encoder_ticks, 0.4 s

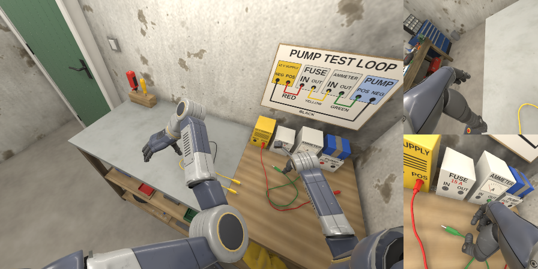R joints 78 33 -75 91 6 -71 58, 490 -428 45, 11 9 -99, 59 -80 -1, 10, tips 18 29 106, 18 65 108, 6 44 74, -10 40 66, -21 39 60. L joints -62 68 68 76 81 97 -104, 498 113 196, 0 -1 -100, -3 -100 1, 96, tips 15 12 123, 21 -106 124, 4 -106 125, -13 -107 122, -28 -104 102. Torso joints 674. Base. Camera 113 -8 687, 70 -4 -72, -6 -100 0
2940,2420,1193,3078,2117,1242,2709,10,18,29,106,18,65,108,6,44,74,-10,40,66,-21,39,60,1338,2817,2823,2909,2975,3148,868,96,15,12,123,21,-106,124,4,-106,125,-13,-107,122,-28,-104,102,674,0,0,2048

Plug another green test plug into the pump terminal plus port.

2959,2411,1183,3083,2113,1258,2693,10,18,29,106,17,65,107,6,44,74,-10,40,66,-21,39,59,1338,2817,2823,2909,2975,3148,868,96,15,12,123,21,-106,124,4,-106,125,-13,-107,122,-28,-104,102,674,0,0,2048
